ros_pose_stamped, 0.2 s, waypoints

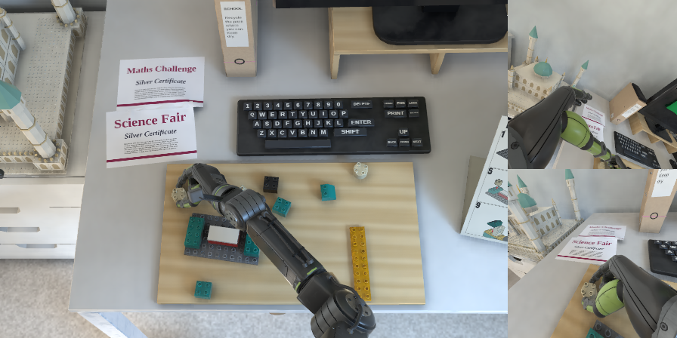R 559 55 32, -7 68 -73, 100 9 -1, 16, tips 15 23 124, 15 65 125, 7 43 71, -10 40 63, -21 39 56. L 498 328 391, 40 -83 -38, -89 -45 6, 96, tips 15 12 123, 21 -106 124, 4 -106 125, -13 -107 122, -28 -104 102. Base. Camera 5 -183 1395, 41 5 -91, 2 -100 -5
right_pose: {position: {x: 0.5585, y: 0.0546, z: 0.0323}, orientation: {x: -0.627, y: -0.687, z: -0.246, w: 0.274}}
right_gripper: {position: 0.0158}
right_thumb: {thumb_x: 0.0150, thumb_y: 0.0232, thumb_z: 0.1241}
right_index: {index_x: 0.0151, index_y: 0.0646, index_z: 0.1249}
right_middle: {middle_x: 0.0068, middle_y: 0.0433, middle_z: 0.0706}
right_ring: {ring_x: -0.0096, ring_y: 0.0401, ring_z: 0.0627}
right_little: {little_x: -0.0207, little_y: 0.0394, little_z: 0.0564}
left_pose: {position: {x: 0.4976, y: 0.3278, z: 0.3908}, orientation: {x: 0.717, y: -0.422, z: 0.460, w: 0.310}}
left_gripper: {position: 0.0960}
left_thumb: {thumb_x: 0.0150, thumb_y: 0.0120, thumb_z: 0.1231}
left_index: {index_x: 0.0211, index_y: -0.1056, index_z: 0.1242}
left_middle: {middle_x: 0.0040, middle_y: -0.1062, middle_z: 0.1253}
left_ring: {ring_x: -0.0126, ring_y: -0.1069, ring_z: 0.1215}
left_little: {little_x: -0.0281, little_y: -0.1044, little_z: 0.1022}
base: {forward: 0.0000, left: 0.0000, turn_left: 0.000}

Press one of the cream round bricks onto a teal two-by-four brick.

right_pose: {position: {x: 0.5586, y: 0.0544, z: 0.0328}, orientation: {x: -0.624, y: -0.689, z: -0.245, w: 0.275}}
right_gripper: {position: 0.0013}
right_thumb: {thumb_x: 0.0160, thumb_y: 0.0380, thumb_z: 0.1202}
right_index: {index_x: 0.0173, index_y: 0.0507, index_z: 0.1210}
right_middle: {middle_x: 0.0067, middle_y: 0.0433, middle_z: 0.0694}
right_ring: {ring_x: -0.0096, ring_y: 0.0400, ring_z: 0.0597}
right_little: {little_x: -0.0203, little_y: 0.0401, little_z: 0.0549}
left_pose: {position: {x: 0.4976, y: 0.3280, z: 0.3907}, orientation: {x: 0.717, y: -0.422, z: 0.460, w: 0.310}}
base: {forward: -0.0003, left: 0.0001, turn_left: 0.000}
